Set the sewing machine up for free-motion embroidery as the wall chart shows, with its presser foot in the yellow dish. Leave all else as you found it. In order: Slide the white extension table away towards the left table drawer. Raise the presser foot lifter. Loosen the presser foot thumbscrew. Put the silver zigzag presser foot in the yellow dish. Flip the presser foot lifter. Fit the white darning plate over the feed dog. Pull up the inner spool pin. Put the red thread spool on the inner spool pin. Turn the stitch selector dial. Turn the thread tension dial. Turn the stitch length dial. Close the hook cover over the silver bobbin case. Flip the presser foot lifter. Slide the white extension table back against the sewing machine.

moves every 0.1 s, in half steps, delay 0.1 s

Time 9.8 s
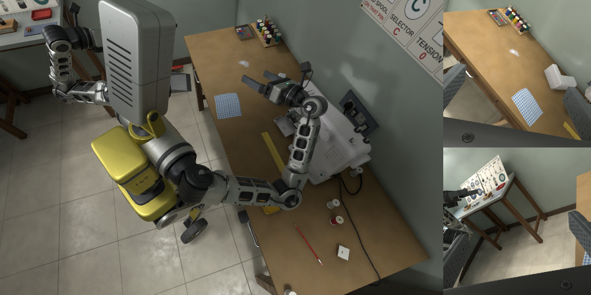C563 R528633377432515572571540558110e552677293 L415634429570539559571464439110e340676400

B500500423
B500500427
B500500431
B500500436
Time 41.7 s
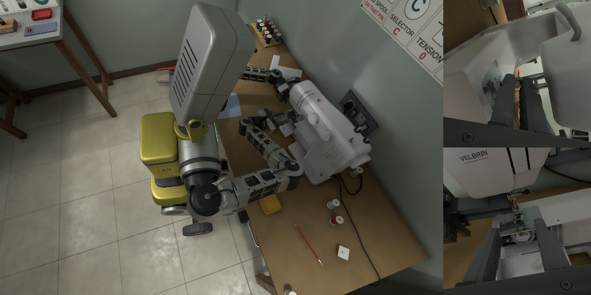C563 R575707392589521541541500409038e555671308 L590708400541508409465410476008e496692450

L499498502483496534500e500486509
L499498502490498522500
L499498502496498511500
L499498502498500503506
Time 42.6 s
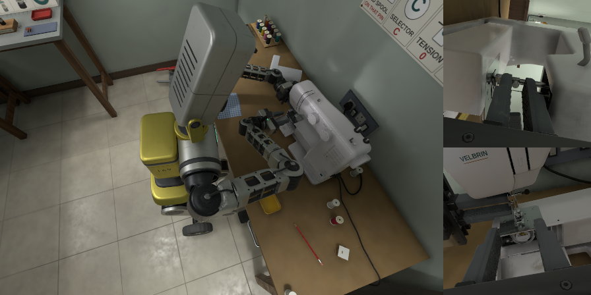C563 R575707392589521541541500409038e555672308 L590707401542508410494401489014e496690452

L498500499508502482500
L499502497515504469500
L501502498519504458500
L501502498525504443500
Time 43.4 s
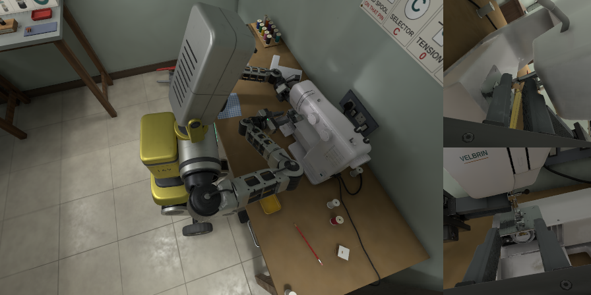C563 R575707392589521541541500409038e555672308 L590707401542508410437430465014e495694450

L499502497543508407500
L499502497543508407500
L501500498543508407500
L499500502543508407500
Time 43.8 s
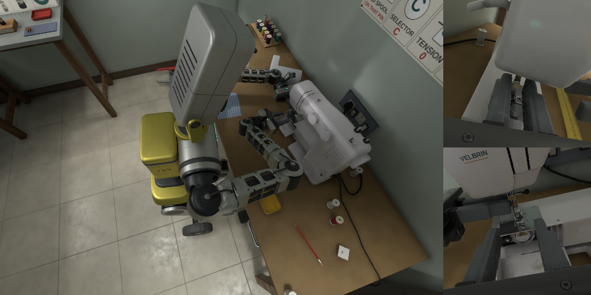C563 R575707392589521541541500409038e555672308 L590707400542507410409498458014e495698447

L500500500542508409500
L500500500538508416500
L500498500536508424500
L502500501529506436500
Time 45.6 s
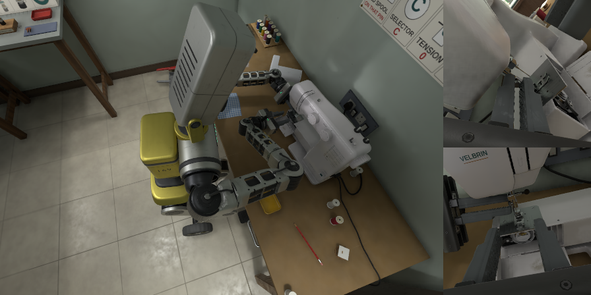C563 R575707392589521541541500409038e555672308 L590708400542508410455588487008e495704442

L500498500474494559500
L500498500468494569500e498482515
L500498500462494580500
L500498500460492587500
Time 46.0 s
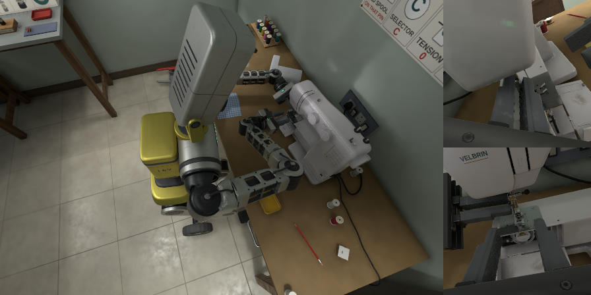C563 R575707392589521541541500409038e555671308 L590708400541508409422555469008e495701444

L500498500458490591500
L500498500457490593500
L500498500457492593500
L500498500457492593500
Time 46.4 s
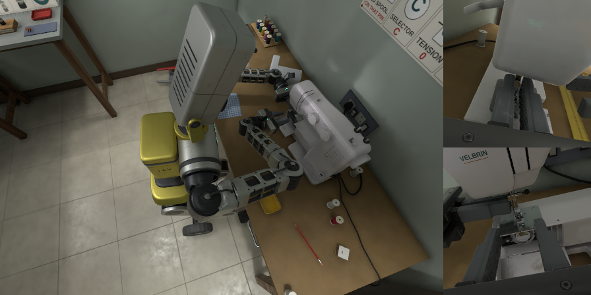C563 R575707392589521541541500409038e555671308 L590708400542508410411484457008e495697447

L500498500457492593500
L500498500458492591500
L500498500462492584500
L500498500465492574500
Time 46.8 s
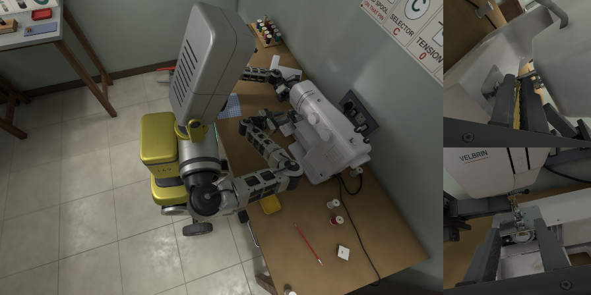C563 R575707392589521541541500409038e555671308 L590708400541508409446421469008e495694450

L500498500471494564500
L500498500478496552500
L498498499485496535500
L498498499490498522500
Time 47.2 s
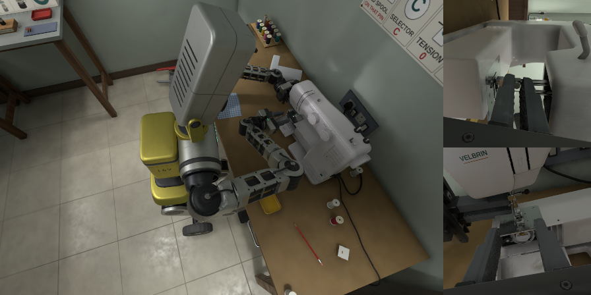C563 R575707392589521541541500409038e555671308 L590708401542508410487402485008e496691451

L498498499494500510500
L498498499498500503510
L498498499497500501506
hold
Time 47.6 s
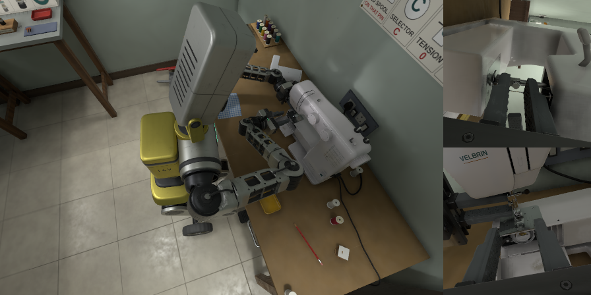C563 R575707392589521541541500409038e555671308 L590707400542508410494401488017e496690452

hold
hold
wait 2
L496502502505502491500
L496502507512502479500
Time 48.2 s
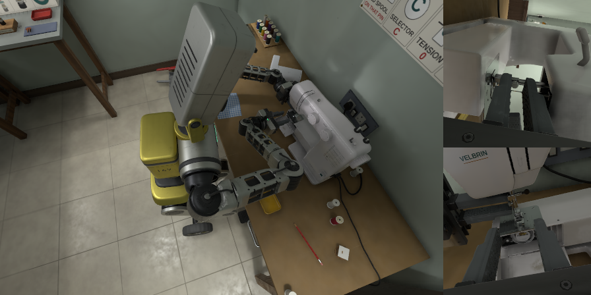C563 R575707392589521541541500409038e555671308 L590707400542507410494401489014e496691451

L493502512518504464500
L491498516523504451500
L492496518529506436500e492502502
R502500501500500500495 L493496524535506426500
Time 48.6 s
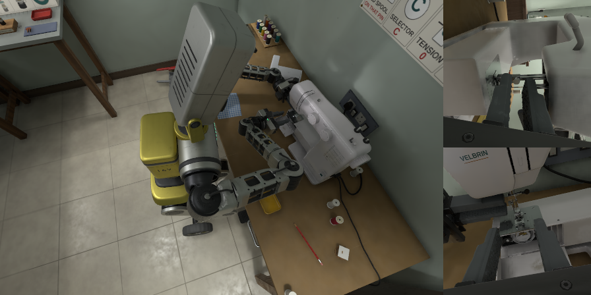C563 R575707392589521541541500409038e555671308 L589707403542508410470407478014e494692451

R513504505 L495494525536506419500
R525510512500500500494 L498494524537508418500
R534514517 L499494522536508419500
R538514519 L499494522536508424497
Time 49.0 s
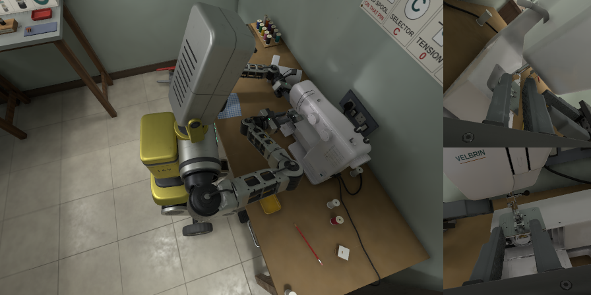C563 R577708393589521540541500409029e555672308 L587706408542508410425447461014e493693451

R537510516 L509494521529508436500
R535508515 L521492519522512453495
R532506513 L540490514514516476500
R528506511 L555488508507516492495
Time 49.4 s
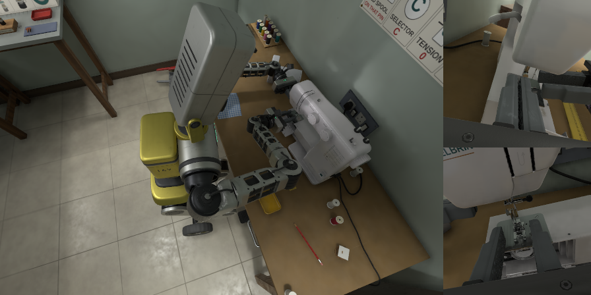C563 R585710397589521540541500409029e554673310 L589705412540508409408496460002e497694449

R522506510 L553488488503514499500
R516506509 L544490472502508501500
R507504504 L536492461
R502502501500498500479 L531494458
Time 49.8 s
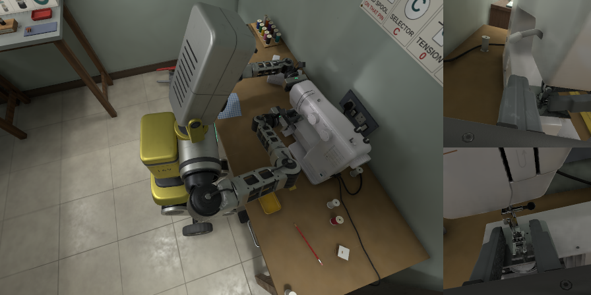C563 R590712399589521541541500409029e554673311 L600702410531510405405500469000e515689440

L522492464
L517486475
L509482489
L504478498
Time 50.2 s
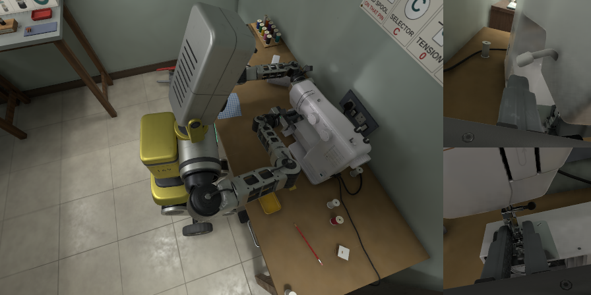C563 R590712399589521541542500409014e554673311 L605700403531510405405500469000e518688437

L502478501
L502480501
L502484501
hold
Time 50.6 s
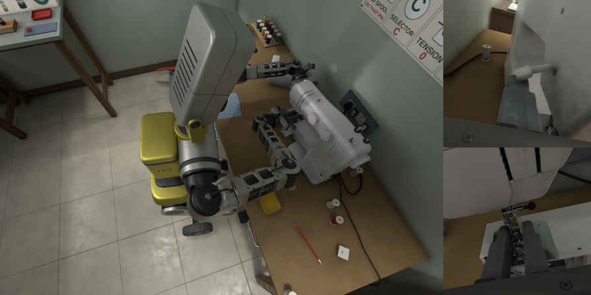C563 R590712399589521541542500409014e554673311 L606697403531511405405500469000e518687438

hold
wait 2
R490498494 L498500503
R481494489 L495510513
R469494485 L486512533
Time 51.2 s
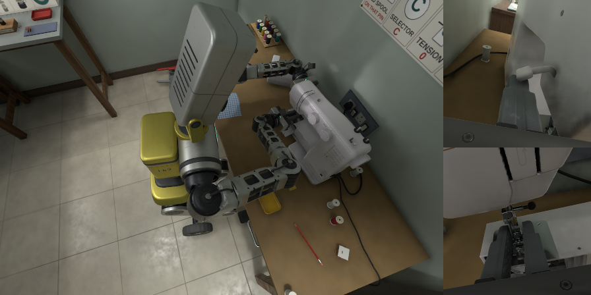C563 R590712399589521541542500409014e554673310 L606697403531510405405500469000e519687438

R460496482500502500500e503496495 L474512554
R452490475497504505500e505490496 L467508562501500503500
R448478466494504510500 L467502562503498502500
R448470450493506517500 L462494554508492502500
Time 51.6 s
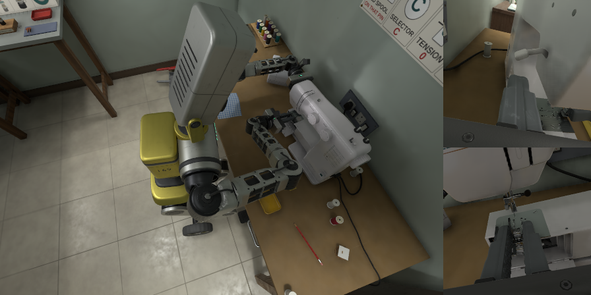C563 R581710395589522540541500409014e555672309 L601698412531510405405500469000e516686441

R450466435491504520500 L455484548511486504500
R460476416489498519500 L454474541517484507500
R473488402492490514500 L461464536518484508500
R483496403496488511500 L471462532517486510500
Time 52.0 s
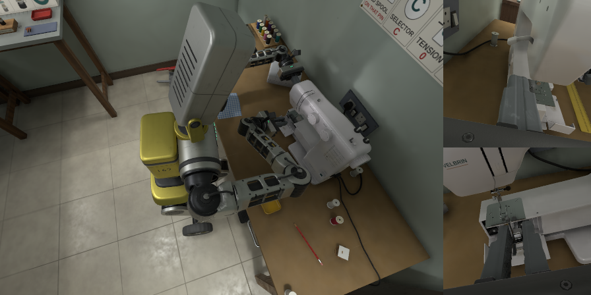C563 R571704381585536538541500409014e559668299 L592695423539519410408500461000e502685451

R486498419495490509500 L478460531516488509500
R490500441496494507500 L485468526512492507500
R494500462498496503500 L489478519509494505500
R498500483499498502500 L495490509
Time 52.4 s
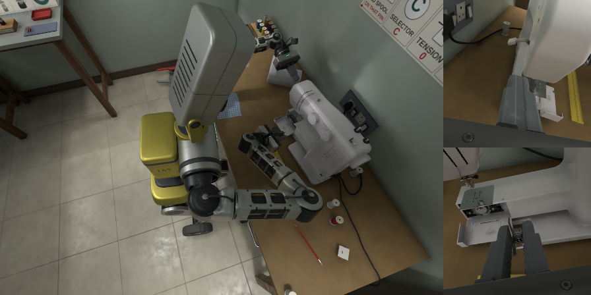C563 R568704364580543543547500412014e562664281 L587687429545532417412500453000e493679458

R498500495 L498496503
hold
L500500500
hold
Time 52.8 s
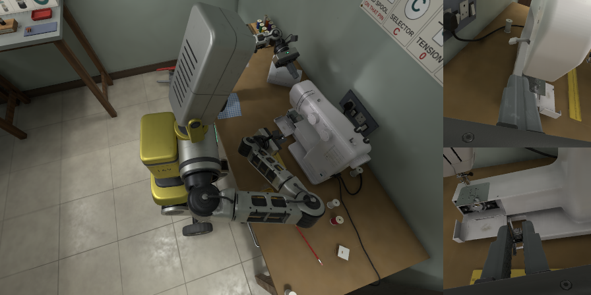C563 R567704361579544543548500412014e562664278 L586685431546534418413500451000e492677459

R503500499
R506500501 B498500500
R509500500 B496500501
R509498500 B495500501
R512498502 L499500502 B494500501
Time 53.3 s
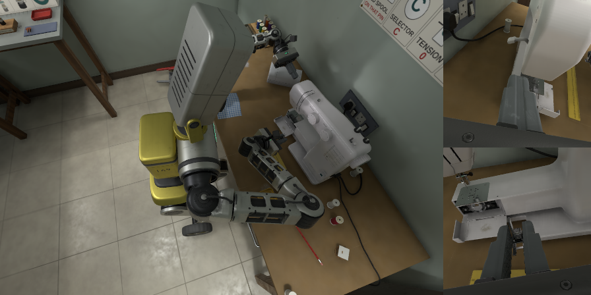C563 R567704361579544543548500412014e561663278 L585685431546534418413500451000e491677459

R517500503 B492500501
R518500501 B491500501
R518500501 B490500501
R522500501 B489500501
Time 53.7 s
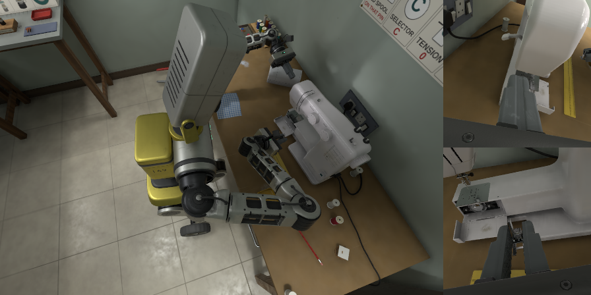C563 R568704362579544543548500412014e558663276 L582685431546534418413500451000e488677458

R524500502 B488500501
R526500503 B487500502
R529500502 L499500502 B486500502
R529498502500502500500 B485500502
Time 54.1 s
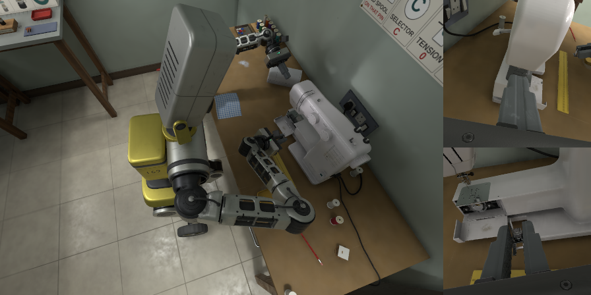C563 R568704362579544544549500413014e553662274 L576685430546534418413500451000e482677458

R531498502 B484500502
R533500503 B483500502
R533500503 B483500502
R533500503 B483500502
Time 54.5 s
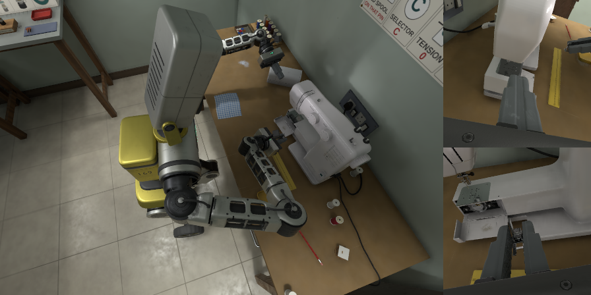C563 R567704362579544543548500413014e547661272 L568685430547534418413500450000e475677457

R533500503 B483500502
R534500501e500490496 B483500502
R534500501500502500500 B483500502
R533500503 B484500502
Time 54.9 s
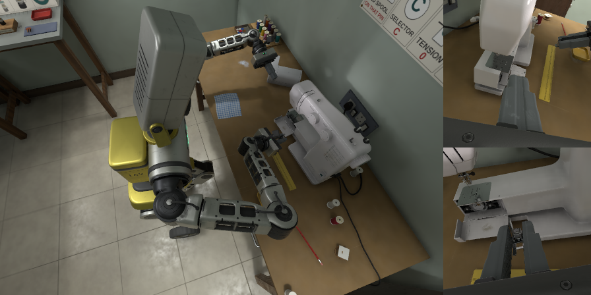C563 R567704362578544544549500413014e540660270 L561685429547534419414500450000e467677456

R532498504 B484500502
R531498502 B484500502
R530500501 B484500502
R529500502 B485500502
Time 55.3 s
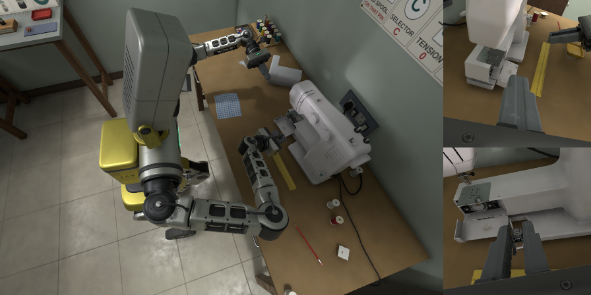C563 R567704362578544544549500413014e534659269 L553685429548534419414500449000e459678455

R529500502500502500500 B486500501
R527500501 L501500498 B487500501
R524500502 B488500502
R522500501 L500500500 B489500502
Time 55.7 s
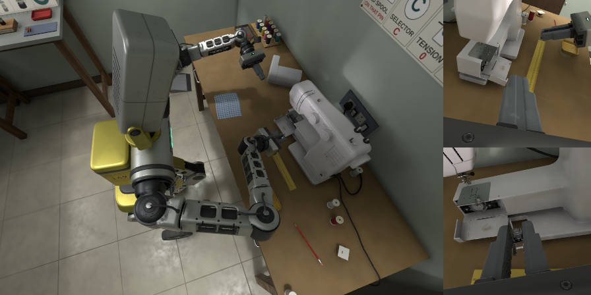C563 R567704362579544543548500412014e528659269 L547685428548534419414500449000e452678454

R518500501 B490500501
R517500498 L500500500 B491500501
R516500500 B492500501
R513500501 B494500501
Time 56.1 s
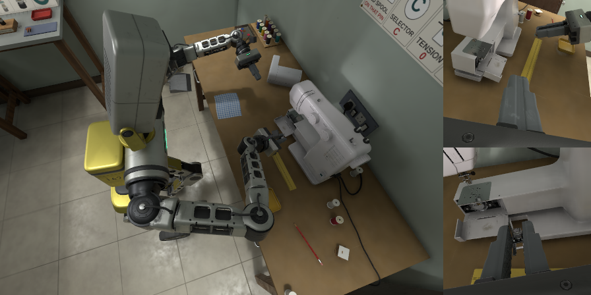C563 R567704362579544544549500413014e524659269 L542685428548534419414500448000e448678453

R509500500 L501500498 B495500500
R505500498500502500500 B497500500
R504500498 B498500500
hold
